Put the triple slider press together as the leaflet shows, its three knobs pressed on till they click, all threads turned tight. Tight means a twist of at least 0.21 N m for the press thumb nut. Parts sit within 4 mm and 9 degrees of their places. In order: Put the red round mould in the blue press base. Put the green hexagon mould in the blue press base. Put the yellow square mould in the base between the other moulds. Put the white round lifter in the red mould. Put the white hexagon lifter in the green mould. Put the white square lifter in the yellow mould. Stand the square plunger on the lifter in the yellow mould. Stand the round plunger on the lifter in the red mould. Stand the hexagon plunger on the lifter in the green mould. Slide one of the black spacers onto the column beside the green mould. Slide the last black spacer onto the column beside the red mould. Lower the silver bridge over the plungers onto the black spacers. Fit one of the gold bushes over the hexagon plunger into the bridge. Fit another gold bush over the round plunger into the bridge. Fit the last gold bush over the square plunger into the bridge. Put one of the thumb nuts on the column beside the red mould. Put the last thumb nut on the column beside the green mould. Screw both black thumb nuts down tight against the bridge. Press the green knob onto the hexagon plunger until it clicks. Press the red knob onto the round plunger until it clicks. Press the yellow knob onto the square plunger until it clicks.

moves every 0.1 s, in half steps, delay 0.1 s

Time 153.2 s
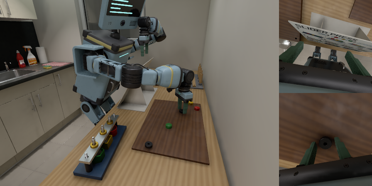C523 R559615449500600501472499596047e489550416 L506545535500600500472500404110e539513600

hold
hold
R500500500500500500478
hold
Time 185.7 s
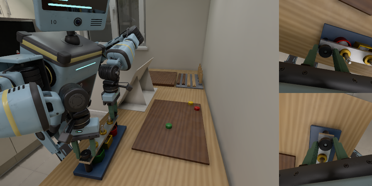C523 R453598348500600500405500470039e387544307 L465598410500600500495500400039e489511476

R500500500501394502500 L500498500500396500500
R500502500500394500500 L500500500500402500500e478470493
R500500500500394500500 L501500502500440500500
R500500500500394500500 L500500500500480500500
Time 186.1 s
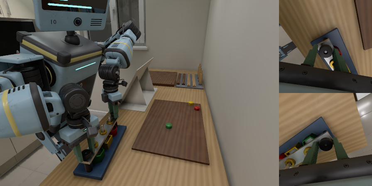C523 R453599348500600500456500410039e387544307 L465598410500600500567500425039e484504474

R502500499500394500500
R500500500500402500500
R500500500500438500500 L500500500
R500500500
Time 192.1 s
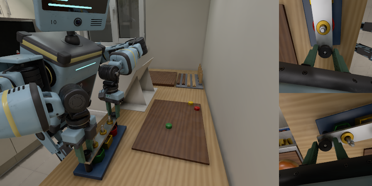C523 R453599347500600500514500599039e387544307 L465599410500600500408500539038e496525479

R500500500500394500500 L500500500500398500500e494480500
R500500500500394500500 L500498500500400500500
R500500500500394500500 L500500500500398500500
R500500500501394502500 L500500500500398500500e492480497
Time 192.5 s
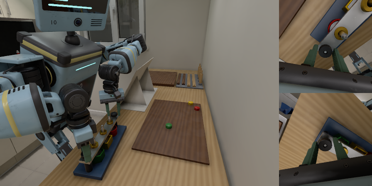C523 R453599347500600500438500579039e387545307 L465598410500600500407500463038e494521478

R500500500501394502500 L500500500500398500500
R500500500500394500500 L500500500498396501500e490476498
R500500500500394500500 L500502500498398501500
R500500500500394500500 L500498500501400502500e488476495
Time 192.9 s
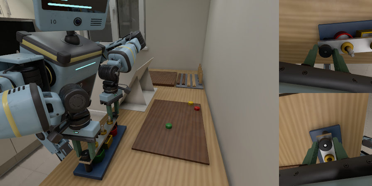C523 R453599347500600500400500510039e387545307 L465599410500600499460500408038e492517477

R500500500500394500500 L500500500501398502500
R500498500502396499500 L500500500500398500500e484472493
R500500500501394502500 L500500500500398500500
R500502500500394500500e504496502 L500498500500406500500
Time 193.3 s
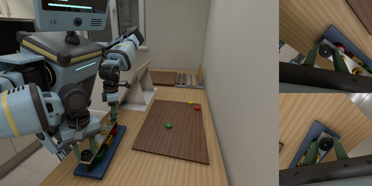C523 R453599347500600501424501435039e386545307 L465599410500600500535500407038e489511476

R500500500500392500500 L502500499500440500500
R500498500500394500500 L500500500
R500502500500394500500
R500500500500402500500
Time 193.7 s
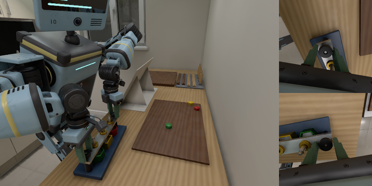C523 R453599348500600501494501400039e387545307 L465599410500600500573500432038e487508475

R500500500500440500500
R500500500500478500500
hold
hold
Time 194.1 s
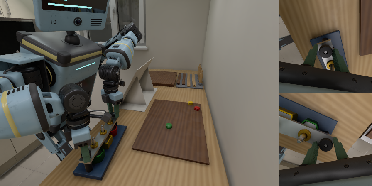C523 R453599347500600501541501409039e386545307 L465599410500600500573500431038e487508475

R500500500500528500483 L500500500500526500483
R500500500500558500500 L500500500500556500500
R500500500500582500500e502494499 L500500500500582500500e514520504
R500500503500596500500 L500500500500598500500
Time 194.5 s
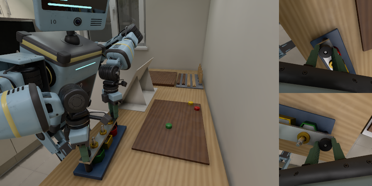C523 R453599347500600500521500402031e386545307 L465599410500600500557500418031e488510476

R500500503500604500500 L500500500500604500500
R500500503500606500491 L500500500500606500500e514524507
R500500503500606500500 L498500501500606500500
R500500503500604500500 L498500501500606500500e511520507
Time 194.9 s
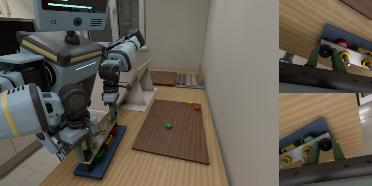C523 R453599347500600500447500415030e386545307 L465599410500600500484500401030e492515477

R500500503500604500500 L498500501500606500500
R500500503500604500500 L498500501500606500500
R500500503500606500500e502494499 L498500501500608500500e507522505
R500500503500606500500 L498500501500606500500
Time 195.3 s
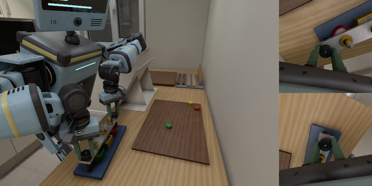C523 R453599347500600500402500478030e387545307 L465599410500600500418500443030e494521478

R500500503500604500500 L498500501500606500500e505514503
R500500503500604500500 L498502501500606500500
R500500503500606500500 L498502501500606500500
R500500503500606500500 L498502501500606500500e505516503
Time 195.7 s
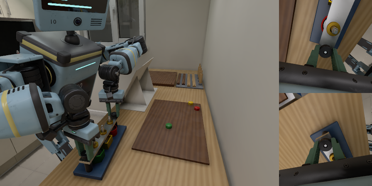C523 R453599347500600501416499555030e387544307 L465599410500600500402500520030e495524479

R500500503500604500500 L498502501500606500500
R500500503500604500500 L498502501500606500500e503512500
R500500503500606500500 L498502501500606500500
R500500503500606500500 L498502501500606500500
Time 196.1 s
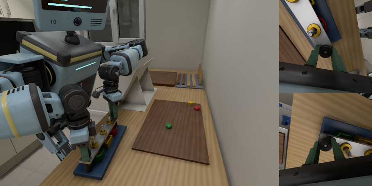C523 R453599347500600501481499598030e386545307 L465599410500600500447500585030e496528479

R500500503498604501500 L498502501500606500500e502512499
R500500503498604501500 L497502500500600500500
R500500503498604501500 L497502500500562500500
R500500503498604501500e504492499
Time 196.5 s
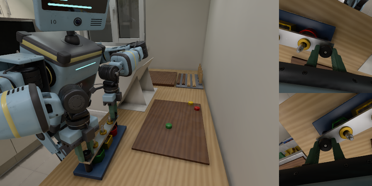C523 R453599347500600501557499582030e386545307 L465599410500600500523500597030e497531480

R500500503500604500500
R500500503500606500500
R500500503500606500500
R500500503500606500500
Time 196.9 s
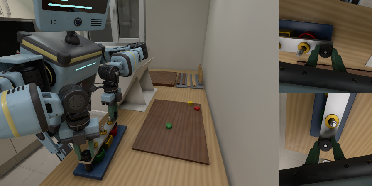C523 R453599347500600501599500517030e386544307 L465599410500600500532500595030e497531480

R500500503500606500500
R500500503500596500500
R500500503500560500500
R500500503500522500500
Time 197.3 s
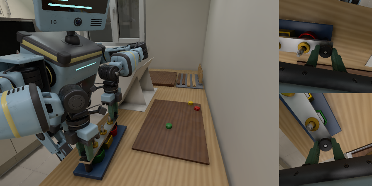C523 R453599347500600501582500443030e386545307 L465599410500600500532500595030e497531480

hold
hold
R500500500500500500500 L500500500500500500500
hold
hold
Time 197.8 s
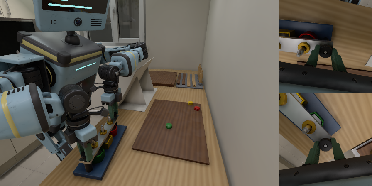C523 R453599347500600501576501435030e386545307 L465599410500600500532500595030e497531480

hold
R500500500500478500510 L498500501500480500510
R500500503500456500509 L498500501500456500509
R500500503500428500500 L500500500500428500500
R500500500500406500500 L500500500500404500500e498488501
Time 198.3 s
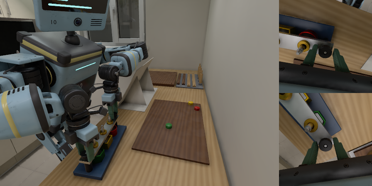C523 R453599348500600501585501448039e387545307 L465599410500600500516500599039e497531480

R502500499500396500500 L499500498500394500500
R500500500500394500500 L500500500500394500500e496482498
R500502500500394500500 L500502500500392500500
R500500500500394500500 L500500500500392500500
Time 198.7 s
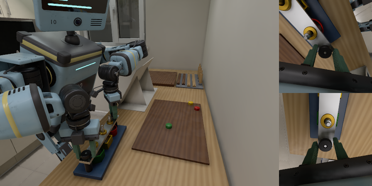C523 R453599348499600501598500521039e387545307 L465599410500600500444500583039e496528479

R500500500500394500500 L500500500500392500500e496484498
R500500500500394500500e500496500 L500500500500392500500
R500500500500394500500 L500500500498392501500
R500500500502394499500 L500498500498392501500
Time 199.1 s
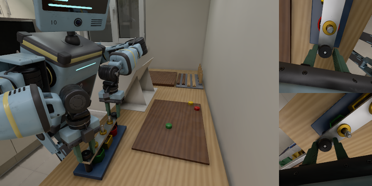C523 R453599348500600500553500585039e387546307 L465599410500600500401500515039e495525479

R500502500501394502500 L501502502501394502500e493484495
R500498500500392500500 L500500500501392502500
R500500500500394500500 L499500498500392500500e493478495
R500502500500394500500 L500500500500392500500
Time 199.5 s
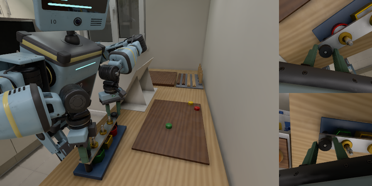C523 R453599348500600500475500597039e387545307 L465599410500600500422500438039e494522478

R500500500500392500500e500494500 L502498499500392500500e489476496
R500498500500392500500 L501500502500392500500
R500500500500394500500 L500500500500394500500e489476496
R500502500501394502500 L500500500500392500500
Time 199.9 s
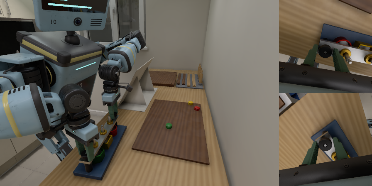C523 R453599348500600500413500548039e387545307 L465599410500600500492500400039e492517477

R500500500501396502500 L500500500500392500500e484470493
R500500500500394500500 L500500500500400500500
R500500500500392500500 L500500500500438500500
R500500500500392500500 L500500500500478500500
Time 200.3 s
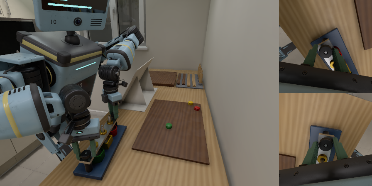C523 R453599348500600500404500471039e387545307 L465599410500600500565500424039e489511476

R500500500500396500500
R500500500500394500500
R500500500501394502500e499496498
R500500500501394502500
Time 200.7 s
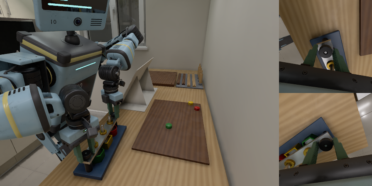C523 R453599348500600500455500411039e387546307 L465599410500600500573500431039e489510476

R500498500500394500500
R500500500500400500500
R500500500500438500500
R500500500500478500500
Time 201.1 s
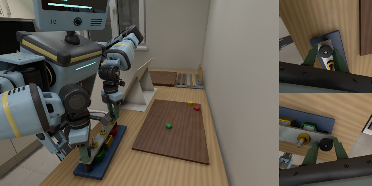C523 R453599348500600501532501405039e387546307 L465599410500600500572500431039e489510476

R500500500
hold
R500500500500506500483 L500500500500504500483
R500500500500528500500 L500500500500526500500
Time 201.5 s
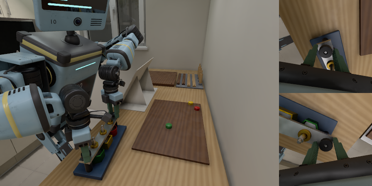C523 R453599348500600500541501409039e387546307 L465599410500600500572500431039e489510476

R500500500500554500500 L500500500500554500500
R498500501500578500500 L500500500500576500500e512518508
R498500501500596500500e500494500 L500500500500592500500
R498500501500600500492 L500500500500598500500
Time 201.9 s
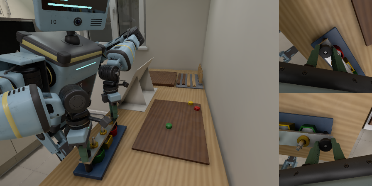C523 R453599347500600500504500400030e387546307 L465599410500600500543500410030e490513477

R500500503500604500500 L500500500500600500500
R500500503500604500500 L500500500500598500500e510520505
R500500503500604500500 L500500500500598500500
R500500503500604500500 L500500500500598500500
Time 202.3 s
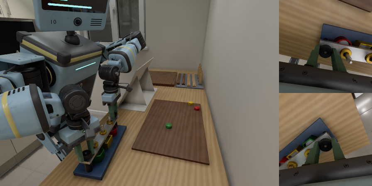C523 R453599347500600501433500426030e387545307 L465599410500600500470500405030e493518478

R500500503500604500500e500494500 L498500501500600500500e507518502
R500500503500604500500 L498500501500600500500
R500500503500602500500 L498500501500598500500
R500500503500604500500 L498500501500600500500e505514503
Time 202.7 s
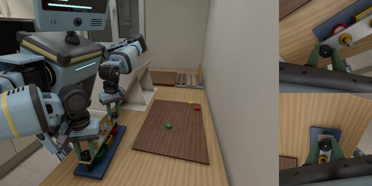C523 R453599347500600501400500495030e386545307 L465599410500600500413500451030e495523479

R500500503500602500500 L498500501500598500500
R500500503498604501500 L498500501500600500500
R500500503498604501500 L498500501500600500500e504514502
R501500502500604500500 L498502501500600500500
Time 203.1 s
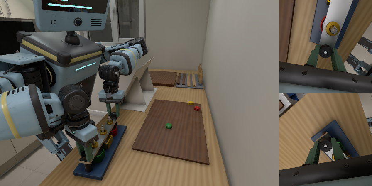C523 R453599347500600501426499567030e386546307 L465599410500600500403500523030e496526479

R501500502500604500500 L498502501500598500500e503512500
R501500502500604500500e503494500 L498502501500598500500
R501500502499602498500 L497502500500598500500
R501500502499604498500 L497502500500600500500
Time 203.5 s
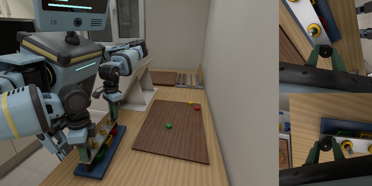C523 R453599347500600501495499600030e386545307 L465599410500600500445500583030e497529479

R501500502500596500500 L497502500500592500500e503508503
R501500502500564500500 L497502500500558500500
R501500502498530501500
R501500502498514501500
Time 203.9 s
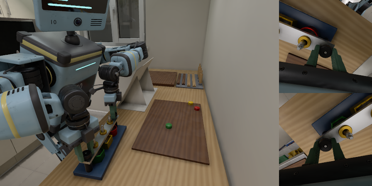C523 R453599347500600501558499582030e386545307 L465599410500600500504500600030e497531479

R501500502500510500500
R501500502500510500500
R501500502500510500500
R501500502500510500500
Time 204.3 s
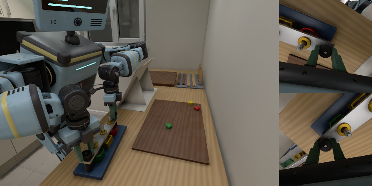C523 R453599347500600501565499576030e386545307 L465599410500600500505500600030e497531479

R501500502500510500500
R501500502500510500500
R501500502500510500500
R501500502500512500500
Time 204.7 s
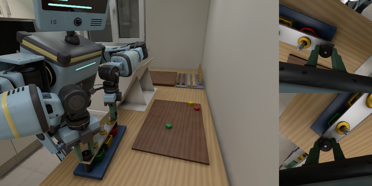C523 R453599347500600501571499570030e386545307 L465599410500600500505500600030e497531479

R500500500500498500500 L500500500500500500500
hold
hold
hold
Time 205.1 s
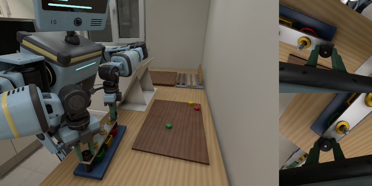C523 R453599347500600501572500569030e386545307 L465599410500600500505500600030e497531479

hold
R500500500500532500500
R500500500500558500500
R500500500500544500500
hold
